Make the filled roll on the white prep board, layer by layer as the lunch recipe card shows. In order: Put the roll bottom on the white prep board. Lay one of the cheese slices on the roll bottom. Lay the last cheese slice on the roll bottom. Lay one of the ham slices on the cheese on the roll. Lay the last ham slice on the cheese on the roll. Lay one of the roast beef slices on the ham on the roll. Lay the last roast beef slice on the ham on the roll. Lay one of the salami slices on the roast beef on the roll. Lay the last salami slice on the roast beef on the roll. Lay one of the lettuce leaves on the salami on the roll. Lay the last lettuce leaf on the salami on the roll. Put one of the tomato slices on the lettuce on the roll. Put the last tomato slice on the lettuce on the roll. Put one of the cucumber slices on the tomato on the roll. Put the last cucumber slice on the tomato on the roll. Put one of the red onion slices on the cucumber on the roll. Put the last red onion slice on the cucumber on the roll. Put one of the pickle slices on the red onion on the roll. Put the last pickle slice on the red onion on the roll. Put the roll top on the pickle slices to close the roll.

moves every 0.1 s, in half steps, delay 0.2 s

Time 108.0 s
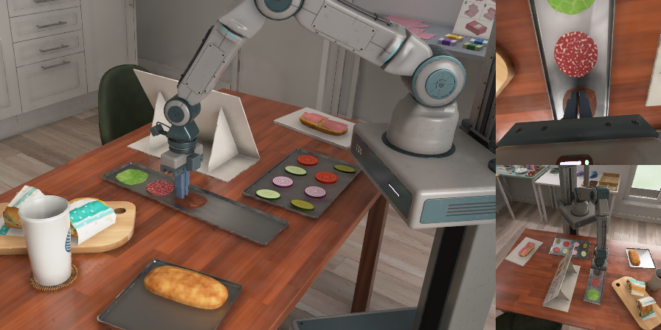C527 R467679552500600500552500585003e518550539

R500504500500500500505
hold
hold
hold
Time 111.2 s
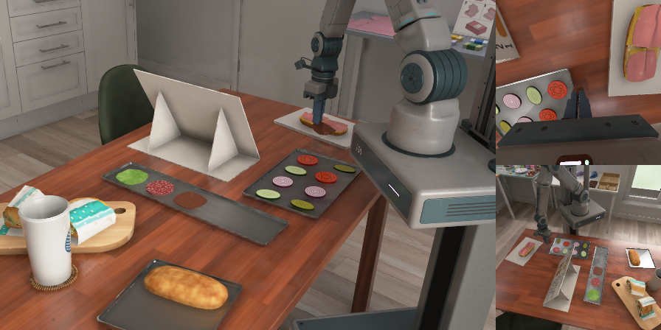C527 R561657632500600500564500577003e575519596

R536504605502504501500
R536506605500504500500
R532512599
R528520590
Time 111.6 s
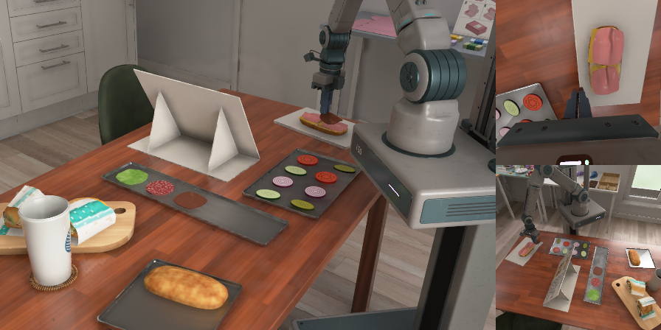C527 R568657652500600500566500575003e581525606

R516532556
R508536525502500501540
R501524504
hold
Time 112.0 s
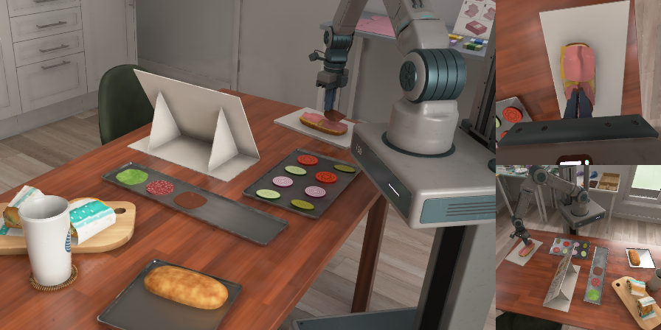C527 R574662670500600499567501574003e585535615

hold
hold
hold
R499482498
R495466488
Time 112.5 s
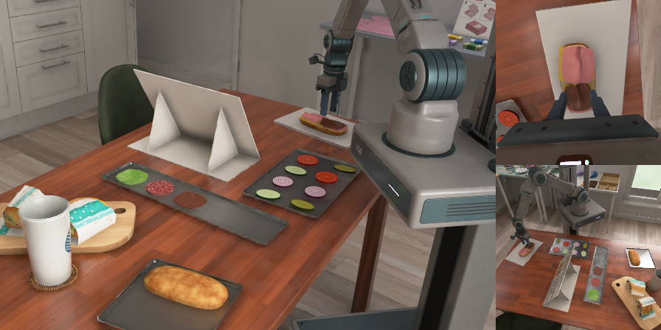C527 R574664670500600500567500574043e585537617

R487466457
R477482424
R469494405
R467500400501498498500
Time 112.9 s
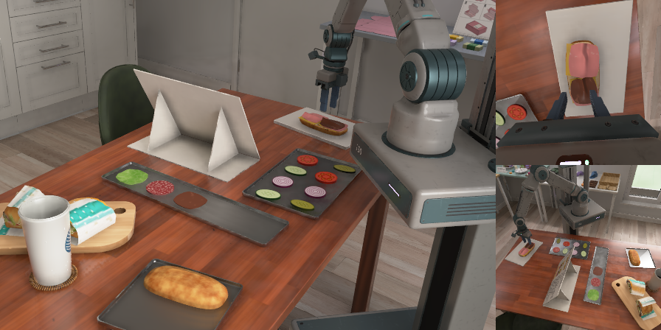C527 R572659664500600500567500574043e584532613

R465502398
R463502397498496499497
R463502399498496499497
R461504399500496500500
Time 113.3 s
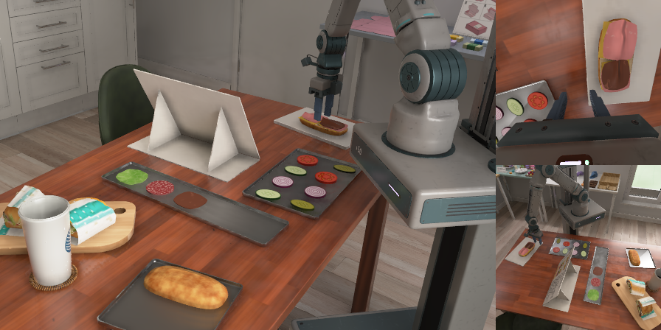C527 R565659643500600501566499575043e578524604

R458506400500496500500
R456504401
R455506403498496499500
R453506403498496499497
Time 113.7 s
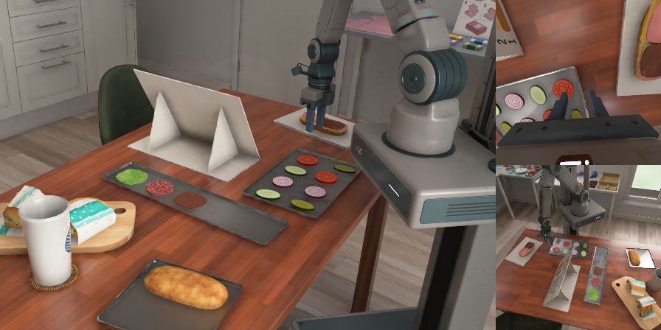C527 R557660624500600501564499577040e571520595

R449506404500496500500
R447506405500496500500
R444508407500496500500
R441510410500496500500
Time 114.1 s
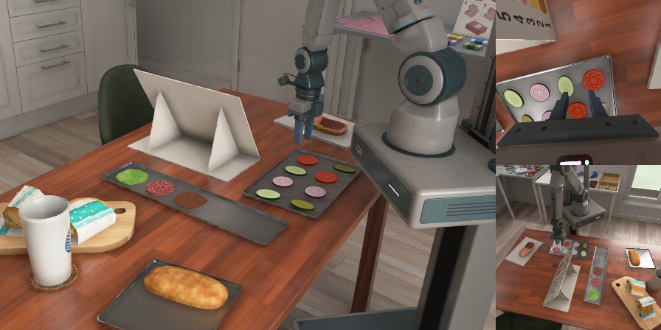C527 R547661604500600500562500579037e560518584

R438510413
R434510414498496501497
R428510419498496501500
R425510422500496500500
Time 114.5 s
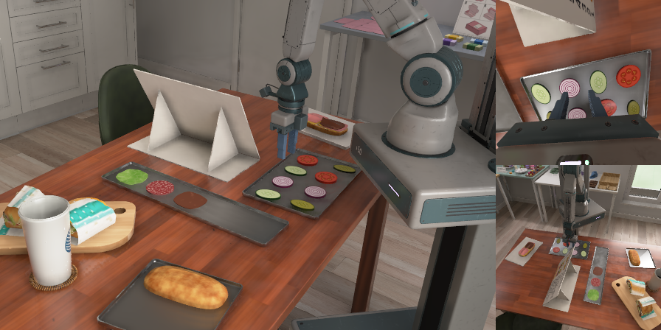C527 R532663582500600501560499580035e549519571

R420512427500496500500
R417512430500496500500
R413514440500496500500
R409514445499496502500
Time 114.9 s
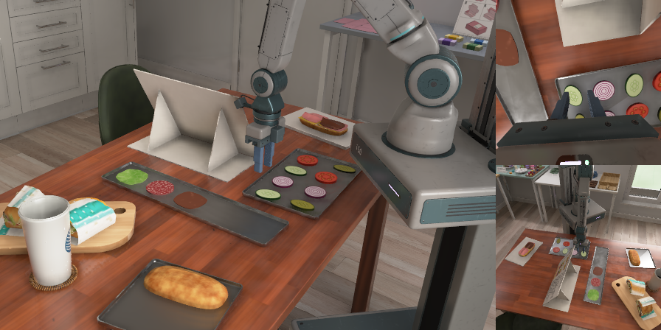C527 R516666566500600500557500582034e539522556

R405514454499496502500
R400514463
R398516473500496500500
R395518481
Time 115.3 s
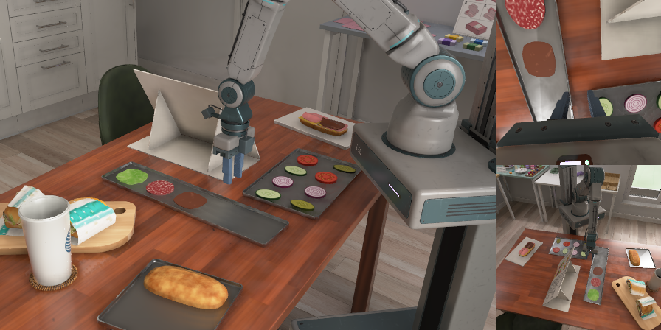C527 R496668555500600500555500584034e531529543

R399518492
R410518497
R438520500
R468522502
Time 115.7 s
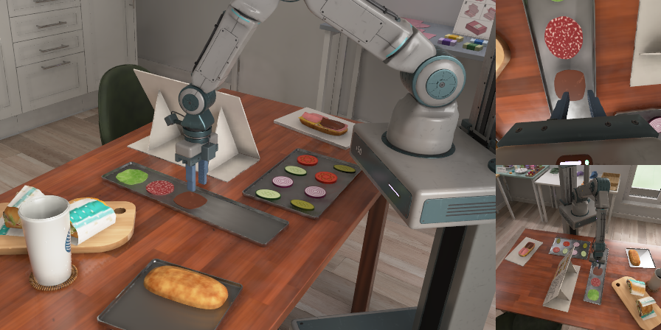C527 R474672552501600500554499584034e523540537

R487516503499500502500
R496508501
hold
R500502500
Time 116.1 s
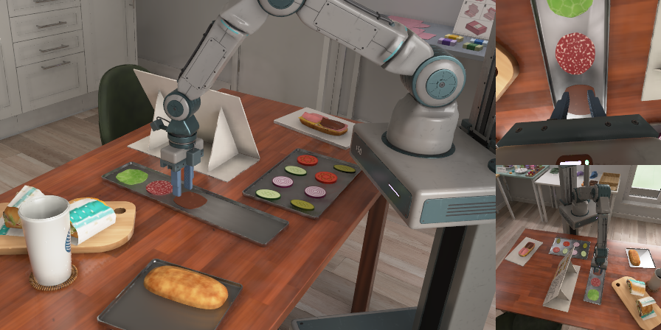C527 R468676552500600500554500584034e519548537

hold
hold
R502506501500508500500
R501514502500514500500
R501518502500514500500
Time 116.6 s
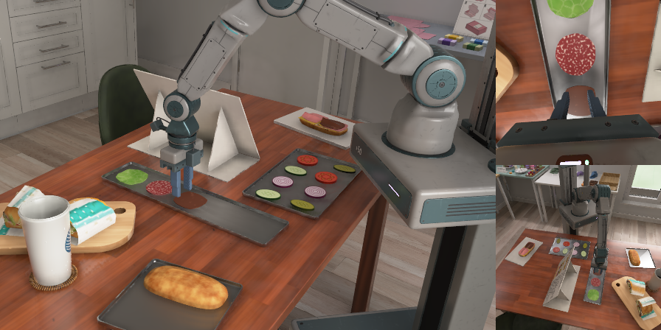C527 R467676552500600500554500584034e519548537

R501516504500512500500
R501510502
R502508501
R500508500
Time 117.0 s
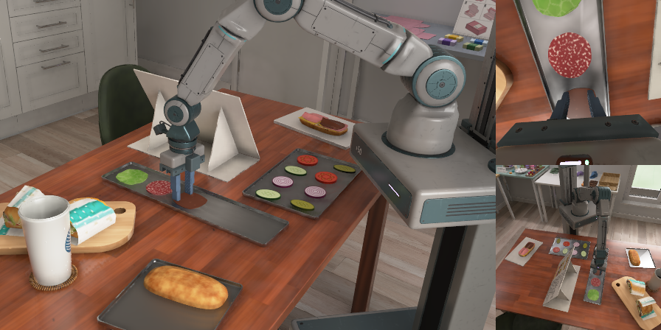C527 R468680553500600500562500578034e517550537

hold
hold
R502510501
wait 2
R502510501501500498495
hold
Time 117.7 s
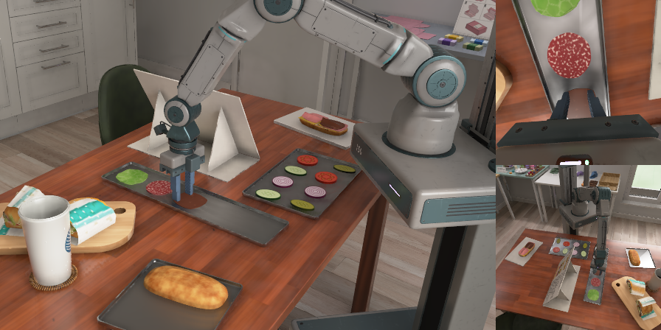C527 R468680553500600500562500578034e517551537

R500510500500500500495
hold
R502510501500500500495
hold
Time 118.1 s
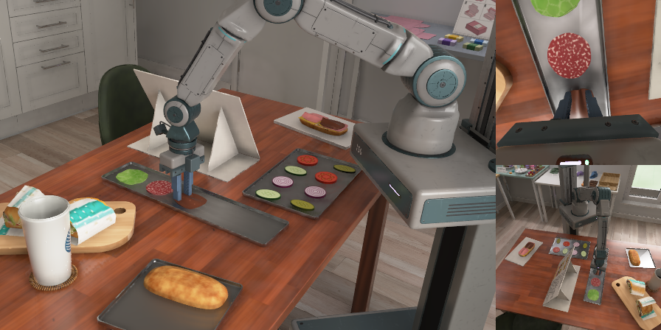C527 R468680553500600501562500578026e517551537

R502510499500498500495
hold
R502510499501500498495
hold
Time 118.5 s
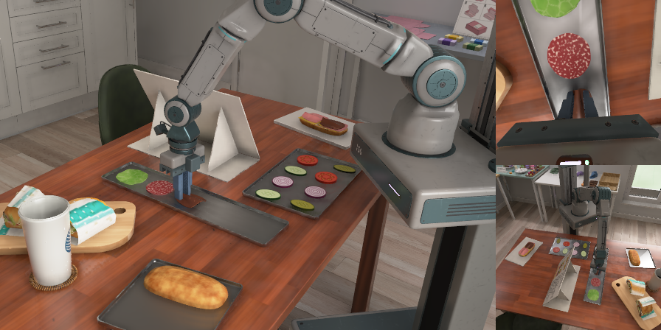C527 R468680553500600501562500578017e517551537

R501510498498500499496
hold
R502510501500500500497
hold
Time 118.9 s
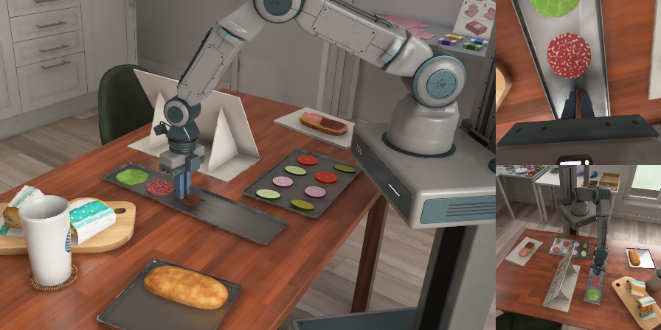C527 R468680553500600500562500578009e517551537

R502510501501498498497
hold
hold
R502510501500500500500
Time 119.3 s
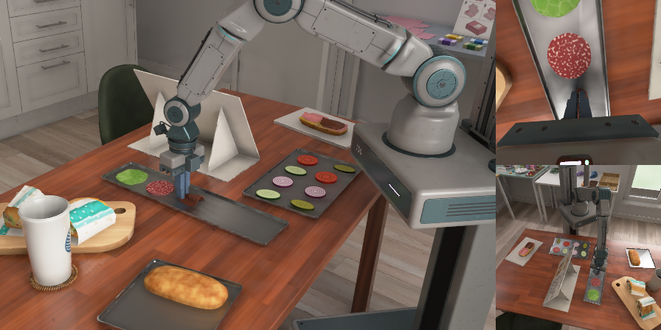C527 R468680553500600500562499579003e517551537

hold
R502510499500500500505
hold
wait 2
R502490501
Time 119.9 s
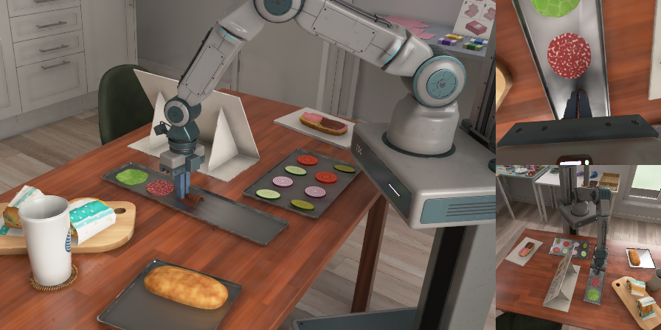C527 R468680553500600501562500578003e517551537

R506466500
R523440498
R549430494
R578444494
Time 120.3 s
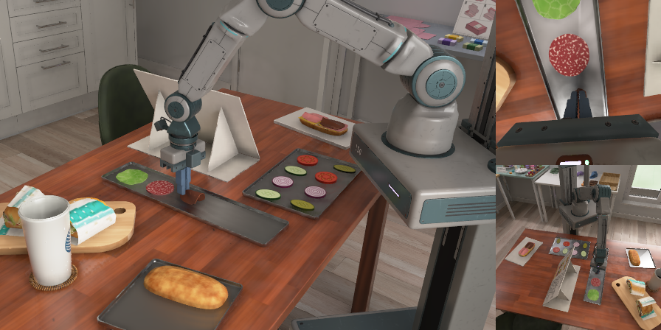C527 R469675553500600500562500578003e519548537

R601466494
R612480501
R613486509501502498500
R612488522
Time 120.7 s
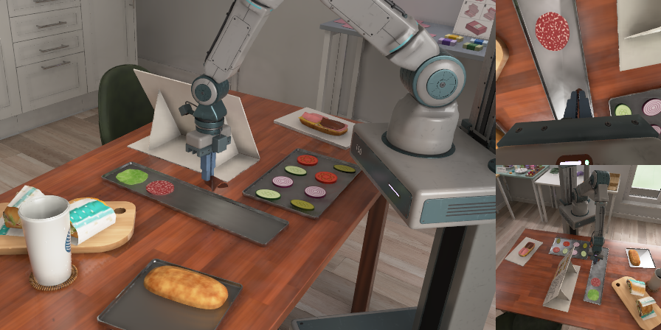C527 R483665552499600500562500578003e528533536

R608488531
R605488542
R600488551501502498500
R593488562
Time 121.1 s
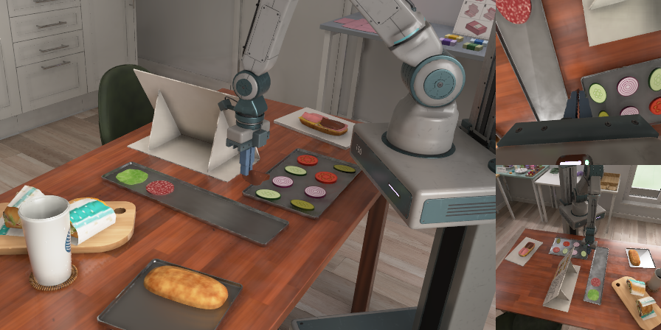C527 R507663555500600500563500578003e537522542

R587488571500502500500
R580490579
R572492585
R565492592
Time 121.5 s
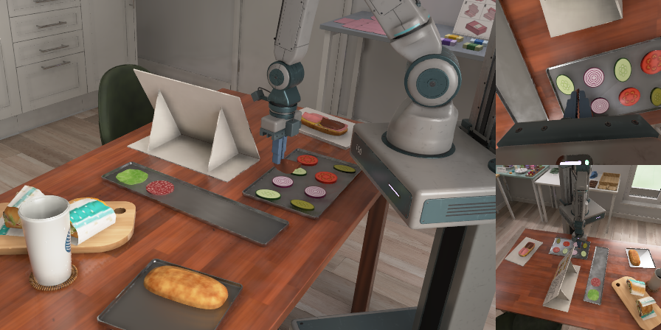C527 R527660568500600501564500577003e546516556

R559492596501502498500
R552492601
R545492603500502500500
R540494608500502500500
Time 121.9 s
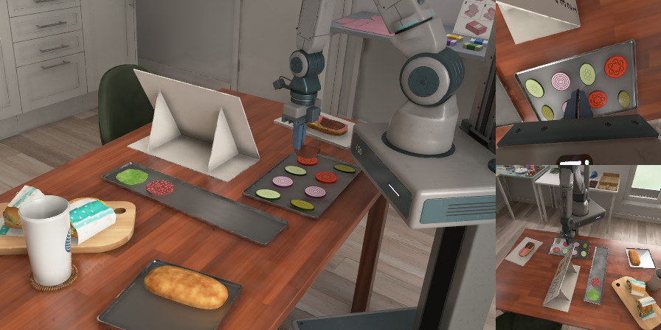C527 R542658587500600500564500577003e556514573

R535494609
R531496610500502500500
R527496609
R524496612
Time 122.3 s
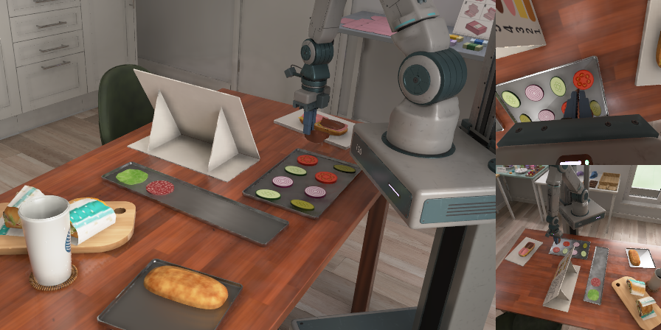C527 R552657613500600500565500576003e566515585

R520496613502502501500
R516498612
R514500611
R511502613
